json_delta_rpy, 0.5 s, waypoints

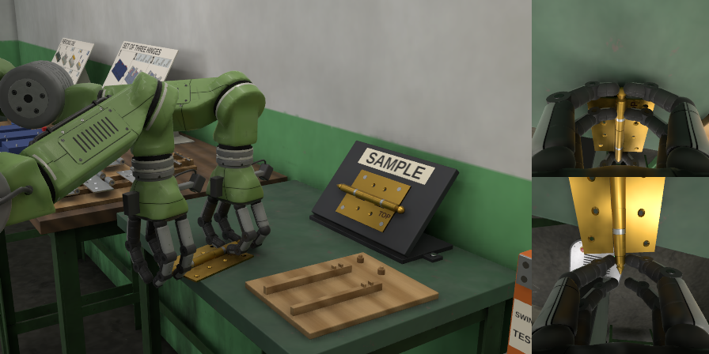R 351 -88 12, 1 -4 -100, 28 -96 5, 11, tips 18 -13 147, 18 14 147, -18 13 146, -18 -11 147. L 498 -45 0, -3 -1 -100, 29 -96 0, 4, tips 19 11 130, 18 -9 130, -18 -11 130, -18 12 130. Base. Camera 25 -913 415, 50 82 -28, 85 -53 0

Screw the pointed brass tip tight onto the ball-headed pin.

{"right": {"position": {"x": -0.2, "y": -0.1, "z": -0.1}, "rotation": {"roll": 0.4, "pitch": 0.1, "yaw": 0.0}, "grip": 0.10, "thumb": {"thumb_x": 0.0, "thumb_y": -1.2, "thumb_z": -0.1}, "index": {"index_x": 0.0, "index_y": 0.0, "index_z": -1.0}, "middle": {"middle_x": 0.0, "middle_y": -7.4, "middle_z": 0.1}, "ring": {"ring_x": 0.0, "ring_y": 6.2, "ring_z": 0.0}}, "left": {"position": {"x": -0.2, "y": -0.1, "z": 0.8}, "rotation": {"roll": 0.0, "pitch": 0.1, "yaw": 0.1}, "grip": 0.00, "thumb": {"thumb_x": -0.2, "thumb_y": -9.4, "thumb_z": -5.8}, "index": {"index_x": 0.0, "index_y": 18.1, "index_z": -14.2}, "middle": {"middle_x": 1.0, "middle_y": 21.0, "middle_z": -16.0}, "ring": {"ring_x": 1.0, "ring_y": -22.0, "ring_z": -14.9}}, "base": {"forward": -0.2, "left": 0.0, "turn_left": 0.0}}
